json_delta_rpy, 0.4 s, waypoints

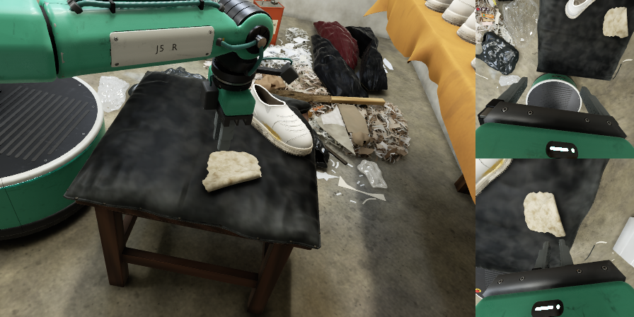R 680 -221 553, -1 0 -100, 47 -88 -1, 19. L 494 80 768, 0 0 -100, 0 -100 0, 110. Camera 732 -707 955, -2 74 -67, 97 17 16

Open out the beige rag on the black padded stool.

{"right": {"position": {"x": 18.2, "y": 28.6, "z": -45.2}, "rotation": {"roll": 0.1, "pitch": -0.4, "yaw": 5.6}}, "left": {"position": {"x": 0.1, "y": -0.2, "z": -0.1}}}
